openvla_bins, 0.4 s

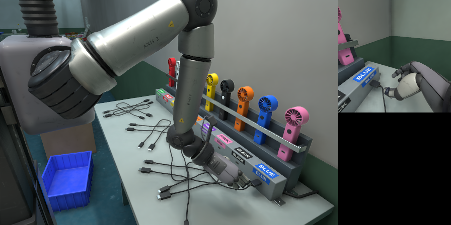R 193 173 550, 65 48 59, 44 39 -81, 19, tips 13 18 104, 13 62 105, 5 37 62, -8 33 55. Base. Camera 1269, 1 -90 -43

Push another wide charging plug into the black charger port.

125 126 126 128 128 128 59 128 128 128 128 128 128 128 128 128 128 128 128 128 128 128
